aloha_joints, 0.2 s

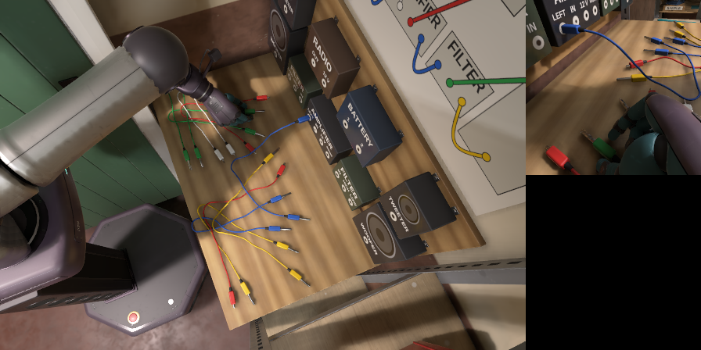R joints -20 87 30 77 75 -75 27, 574 213 15, 64 5 -76, 8 -100 0, 14, tips 15 26 124, 15 67 126, 7 43 70, -10 41 62, -22 40 56. Torso joints 840. Base. Camera 404 -233 892, 15 27 -95, 92 -38 4
[-0.350, 1.514, 0.525, 1.345, 1.306, -1.318, 0.472, 0.14, 0.015, 0.026, 0.124, 0.015, 0.067, 0.126, 0.007, 0.043, 0.070, -0.010, 0.041, 0.062, -0.022, 0.040, 0.056, 0.840, 0.000, 0.000, 0.000]

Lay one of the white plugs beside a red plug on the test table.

[-0.345, 1.491, 0.530, 1.367, 1.312, -1.324, 0.469, 0.12, 0.015, 0.028, 0.124, 0.015, 0.067, 0.126, 0.007, 0.042, 0.071, -0.010, 0.041, 0.064, -0.022, 0.040, 0.058, 0.840, 0.000, 0.000, 0.000]
